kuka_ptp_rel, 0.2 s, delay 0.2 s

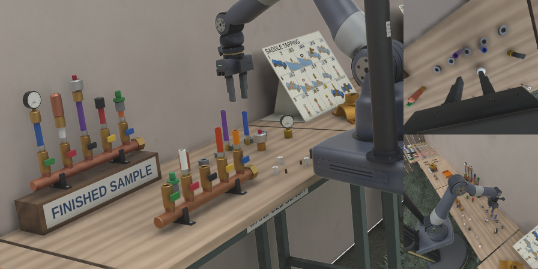R joints -3 43 71 0 65 2, 579 32 174, -1 0 -100, 2 -100 0, 38. Torso joints 507. Base. Camera -971 1297 562, 79 -57 -24, -60 -79 -13

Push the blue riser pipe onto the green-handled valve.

PTP_REL {A1 1.43, A2 3.06, A3 -2.69, A4 -0.06, A5 -0.50, A6 -0.73}
